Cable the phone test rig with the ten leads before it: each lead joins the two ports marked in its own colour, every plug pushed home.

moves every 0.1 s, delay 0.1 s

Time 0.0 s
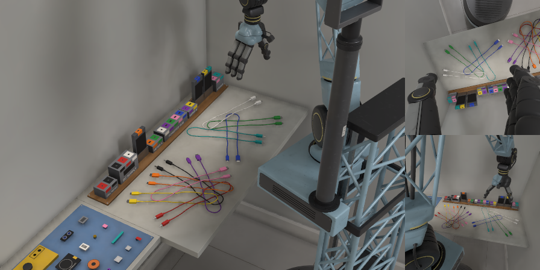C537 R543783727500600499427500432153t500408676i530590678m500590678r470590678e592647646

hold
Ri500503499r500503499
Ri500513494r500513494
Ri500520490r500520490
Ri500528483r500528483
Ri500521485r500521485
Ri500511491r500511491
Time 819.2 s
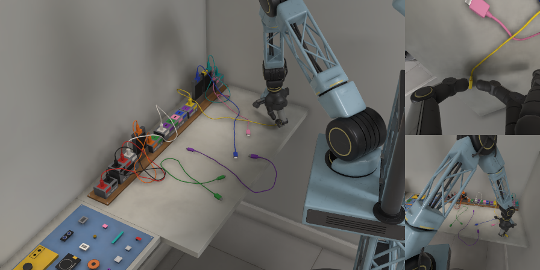C537 R573863740513598512460494591014t500480658i530625657m500517660r470625657e554693676

R499508500
R500508500
R500507500
R499506500
R500505499
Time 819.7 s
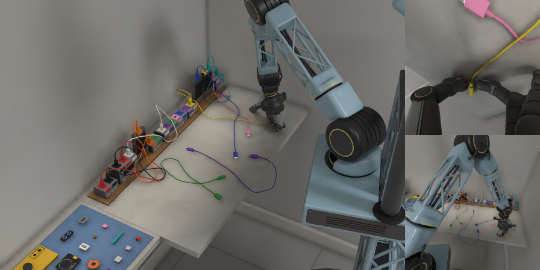C537 R573867740517598513461494592014t500480658i530625657m500517660r470625657e550697676

R500504499
R500505500
hold
Rt500499502
Rm500501500
Rt500499503
Rt500498503
Rt500498504
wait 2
R500502500t500498504
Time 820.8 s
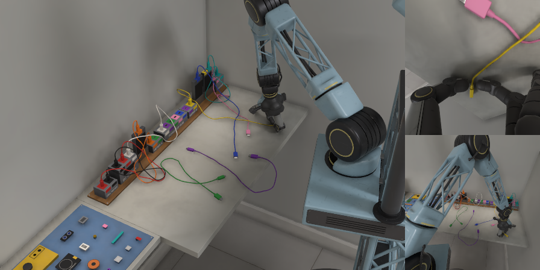C537 R573867740517598513461494592014t500481657i530625657m500518660r470625657e550697677

R500500500t500500502m500499500
Rt500504501m500495500
Rt500505500
Rm500495500
Rt500504500m500495500
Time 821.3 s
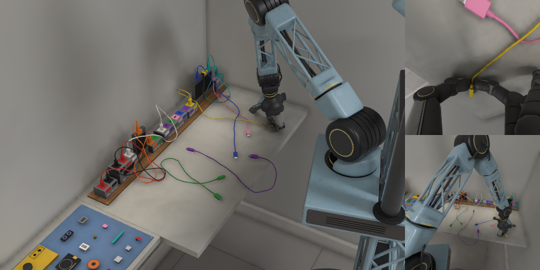C537 R573867740517598513461494592005t500485658i530625657m500513660r470625657e550697676

Rt500503500m500495500
Rt500504500m500495500
Rt500504500m500495500
Rt500499500m500495500
Rt500503498i500498502m500494497r500499501
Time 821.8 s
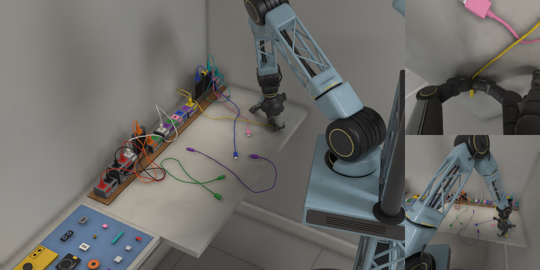C537 R573867740517598513461494592000t500488658i530625657m500509661r470625657e550697676

Ri500496504m500494496r500497502
Ri500495504r500497503
Ri500497502r500497503
R500501500i500499501r500496503
Ri500498501r500498501
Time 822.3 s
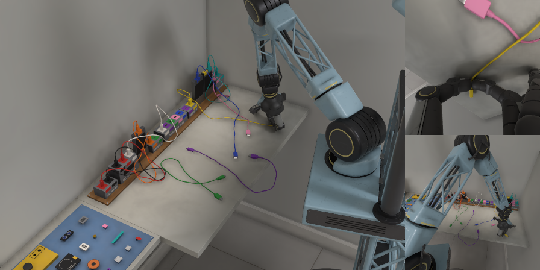C537 R573867740517598513461494592000t500487658i530620661m500508660r470620661e550697676

R500499500
R500495500
R500492500
R500490500i500500501r500505496
R500487500i500499502
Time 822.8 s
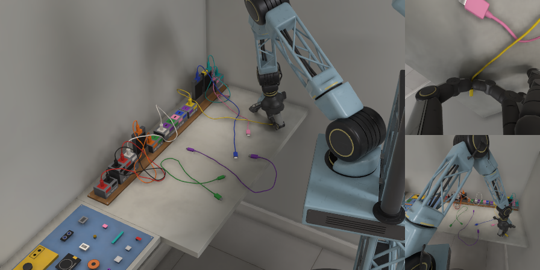C537 R573864740517598514461494592000t500487658i530618662m500508660r470615665e551695675

R500484500i500497502r500504497e497490489
R500480500i500500499
R500479499i500501499
R501480500i500499501
R500484500
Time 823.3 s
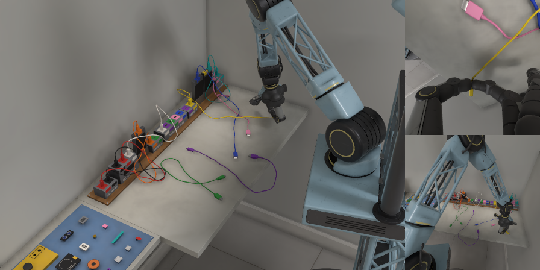C537 R573854740516598514461494592000t500487658i530617663m500508660r470619662e551688669

R499490500
hold
hold
hold
hold
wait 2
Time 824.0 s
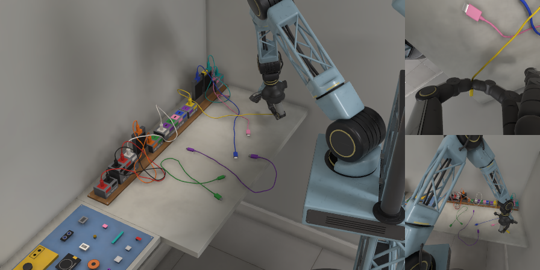C537 R573852740517598513461494592000t500487658i530615665m500508660r470619662e551687668

R499489499500501500500
R496476499502502501500
R490458501510505505500
R485449505517509509500
R481449509523513513500
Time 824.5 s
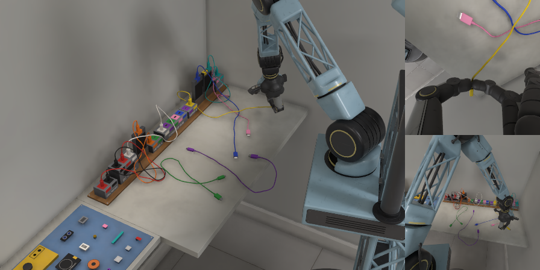C537 R569837741511596525469479593000t500487658i530614665m500508660r470619662e555675657

R478456513525515516500i500501499
R478463515525517518500
R479468516524518519500i500502499r500501499e541480499
R477473517524518521500i500502499e534489508
R474477518523518522500i500501499e524497513
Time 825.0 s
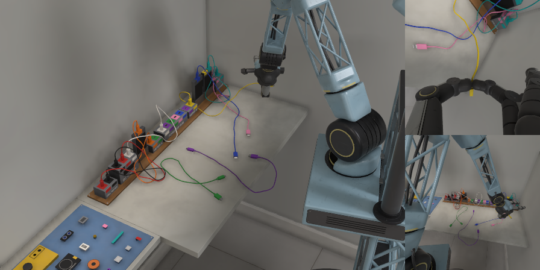C537 R557817749497578563510437577000t500487658i530617664m500508660r470618663e572662651

R473480519521518523500i500503497e512505516
R473483519520518524500t500504498m500493496e499512519
R471486520520518525500i500505496e489518521
R469489522519518525500t500505498m500492496r500502498e481523522
R468491523518519524500t500505497m500492495e475528523
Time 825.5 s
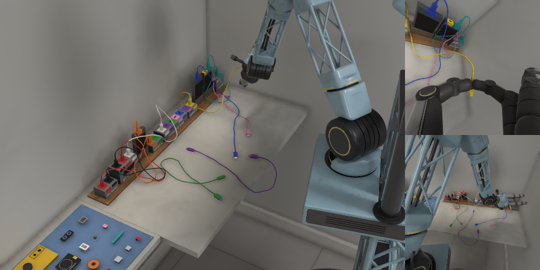C537 R543808760496548587560431541000t500487658i530616664m500508660r470617664e571668659

R467493524518520524500t500506497i500503498m500491495r500502498e470532523
R465496525518520525500m500490494r500503498
R463499526518520525500i500501499m500489494
R460501528517521524500t500507496m500489493r500503498
R459504529517521523500i500499501m500488493
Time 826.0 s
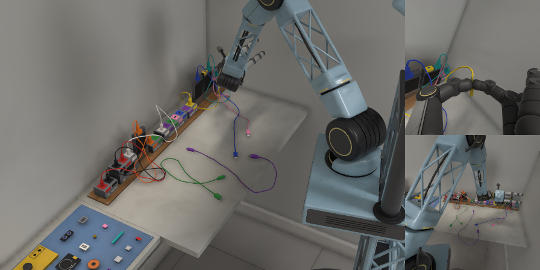C537 R527804772512524596590457499000t500488658i530618662m500508661r470618663e558681668

R460508528515519520500t500508495i500497502m500487492
R462511527513517517500i500498502r500499500
R463514526511515515500t500509495m500486491
R465519525509513512500i500498502r500501499e464558505
R467523523508509509500i500499501m500485491e466558502
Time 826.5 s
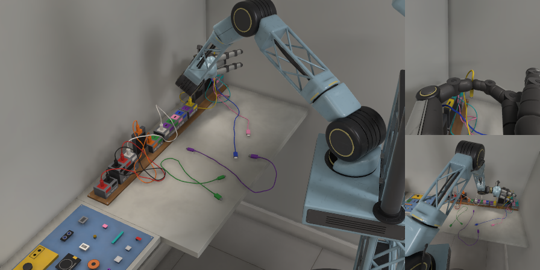C537 R506811788541509591591494459000t500488658i530616664m500508661r470613667e537715678

R473521516505505504500t500510494m500484490r500504497
R485517510502501501500i500501499m500483489
R494509505r500503498
Rt500511493i500500499m500482488
Ri500499500m500481488r500499500
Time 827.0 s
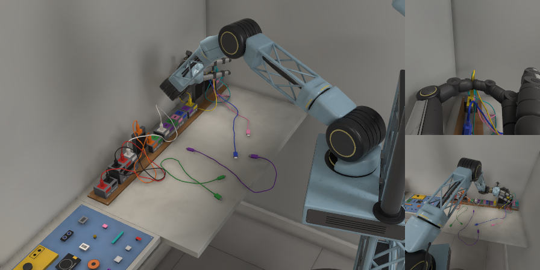C537 R498818792545507589589500455000t500488658i530613667m500508660r470615665e530729679

Rt500510494i500498501m500483489r500496503
Ri500499501r500494504
Rr500492505
Ri500502499r500495503
Rr500495503
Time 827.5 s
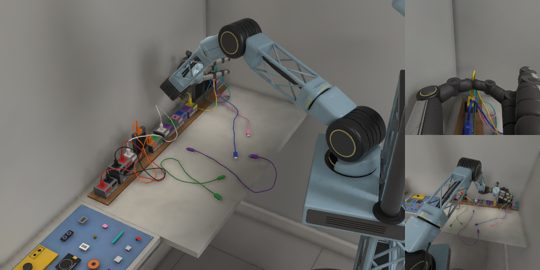C537 R498818792544507589590500456000t500488658i530609670m500508661r470606671e530729679

Rr500495503
Rr500495503
R500500500i500499500
R498502499500502501500r500498501
R496505498500505501500i500498501
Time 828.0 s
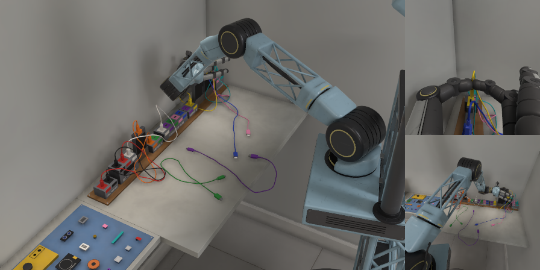C537 R498818792545507589589500455000t500488658i530607671m500508661r470601674e530730679

R496507498i500495503r500499500
R499506500i500494503r500499500
R502503502r500498501
R502503503i500497502r500497501
R501504502i500496502r500497501
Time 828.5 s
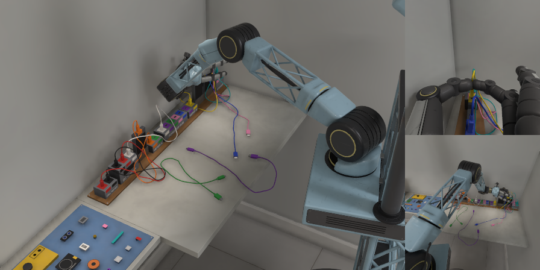C537 R497821792548507587588501452000t500488658i530601674m500508661r470599675e529734679

R501503502r500497501
R501502501i500499500m500484490r500498501
Ri500499500m500483489
R500501499t500509495i500499500m500485491
Rt500507496i500501499m500489493r500504498
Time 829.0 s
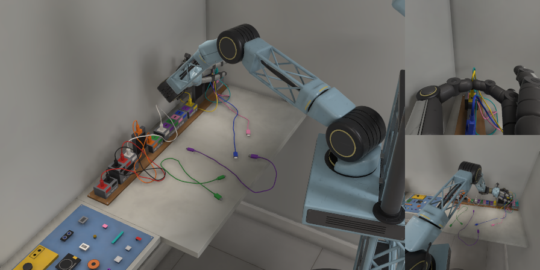C537 R498821793548507588588501452000t500488658i530597675m500508661r470595676e529735680

Ri500506497m500488493r500508496
Ri500509495r500510495
Rt500506497i500509495m500490494r500509495
Rt500505497i500508495m500492495r500508495
Ri500507496r500507495
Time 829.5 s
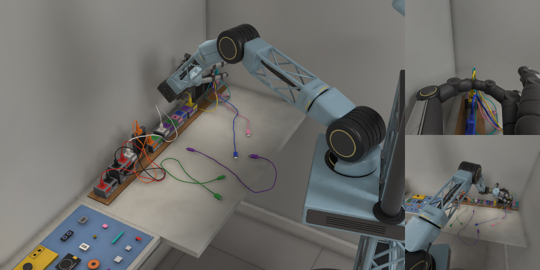C537 R498821793548507588588501452000t500488658i530607670m500508661r470607670e529735680

Ri500506496m500491495r500506496
Rm500490494
Rt500506496
Rt500504498i500502499m500494496r500502499
R500501498i500503498m500494497r500503498
R500503498i500503498r500503498
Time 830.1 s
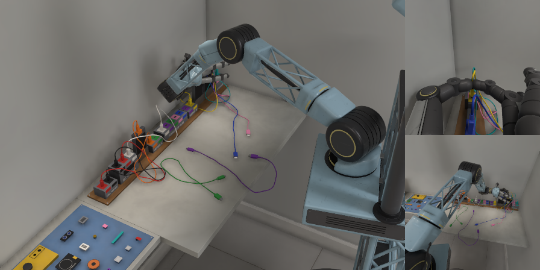C537 R498821793548507588588501452000t500488658i530614665m500508661r470614666e529735680

R500504498
R500505499m500493496
R501507500t500505497m500492495
R501508501m500491495r500499500
R501509501t500506497i500499501r500499501
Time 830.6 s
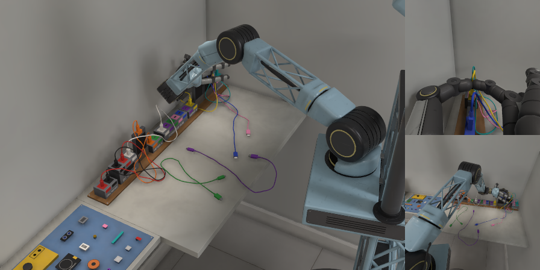C537 R497822792548507588588501452000t500488658i530616664m500508661r470616664e529735679

R501510501m500490494r500499501
hold
Rt500507496i500498501m500488493r500498501
hold
Rt500508495i500498501m500487492r500498501
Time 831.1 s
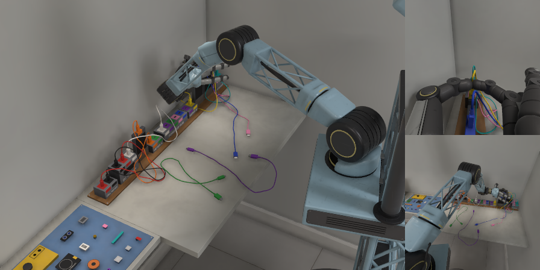C537 R497822792548507588588501452000t500488658i530614666m500508661r470614666e528736679

hold
Rt500509495i500498501m500485491r500498501
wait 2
R502510502t500510494i500499501m500483490r500499501
R502512502
R502513502t500511494i500498502m500482489r500498502
